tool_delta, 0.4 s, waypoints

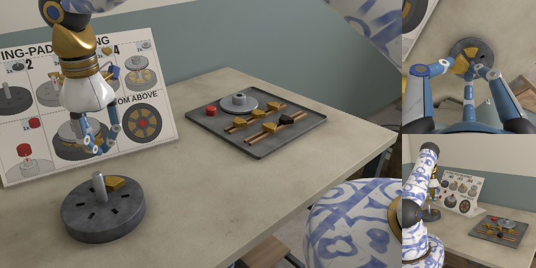R -202 345 520, 1 100 0, 66 -1 -75, 18, tips 0 -39 146, 6 2 147, -5 2 147. Base. Camera 479, -1 53 85, 100 3 0

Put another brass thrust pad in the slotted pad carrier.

R471500541501500496504t500515496i480490486m520489486
